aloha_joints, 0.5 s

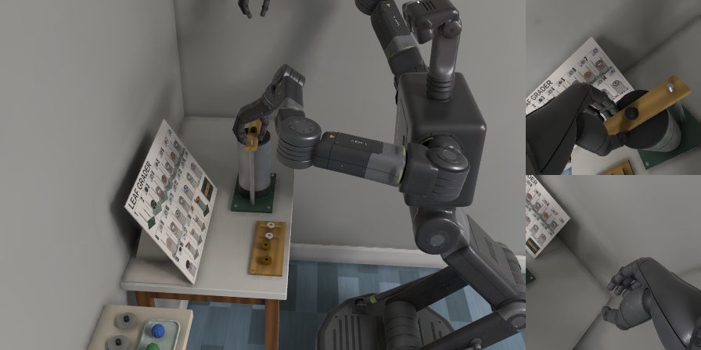R joints -27 125 44 55 127 -79 -24, 508 -497 484, 0 0 -100, 95 30 0, 27, tips 15 26 124, 21 68 126, 4 68 125, -12 68 121, -28 70 109. L joints 100 -4 -90 83 60 -87 87, 490 -145 239, 0 -1 -100, -100 2 0, 29, tips 15 -24 124, 21 -68 125, 4 -69 125, -13 -68 121, -28 -65 110. Torso joints 271. Base. Camera 343 1272 1132, 7 -81 -59, -100 -8 0
[1.750, -0.075, -1.566, 1.443, 1.049, -1.525, 1.516, 0.31, 0.015, -0.024, 0.124, 0.021, -0.068, 0.125, 0.004, -0.069, 0.125, -0.013, -0.068, 0.121, -0.028, -0.065, 0.110, -0.469, 2.190, 0.767, 0.968, 2.217, -1.377, -0.417, 0.28, 0.015, 0.026, 0.124, 0.021, 0.068, 0.126, 0.004, 0.068, 0.125, -0.012, 0.068, 0.121, -0.028, 0.070, 0.109, 0.271, 0.000, 0.000, 0.000]

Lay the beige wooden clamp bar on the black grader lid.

[1.769, -0.080, -1.548, 1.433, 1.066, -1.542, 1.499, 0.38, 0.015, -0.020, 0.125, 0.021, -0.072, 0.126, 0.004, -0.072, 0.125, -0.013, -0.072, 0.121, -0.028, -0.070, 0.110, -0.468, 2.190, 0.767, 0.968, 2.217, -1.377, -0.417, 0.29, 0.015, 0.026, 0.124, 0.021, 0.069, 0.126, 0.004, 0.068, 0.125, -0.012, 0.068, 0.121, -0.027, 0.071, 0.109, 0.271, 0.000, 0.000, 0.000]
